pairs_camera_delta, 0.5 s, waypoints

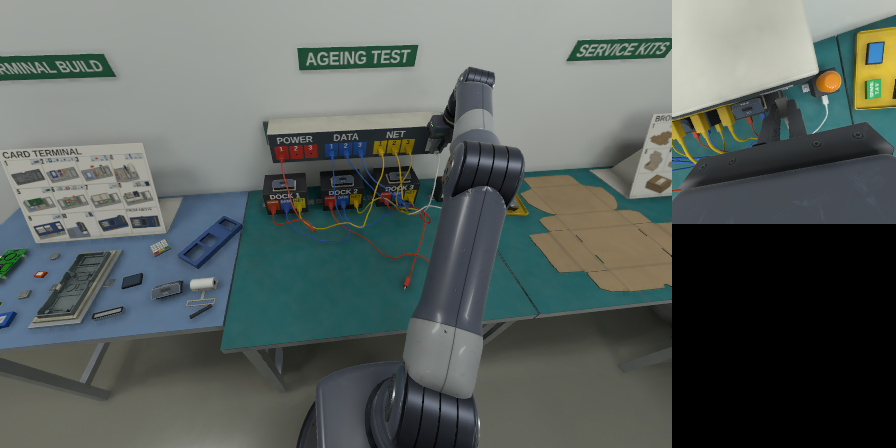R 317 -237 805, -4 39 92, 99 -8 7, 13. Base. Head -6 47. Camera 654, 0 -68 -73

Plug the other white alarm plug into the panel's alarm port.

position x=-2 y=-19 z=+15 rotation rx=+0.3 ry=+0.1 rz=+0.0 grip=-13 | base forward=-1 left=+0 turn_left=+0.0
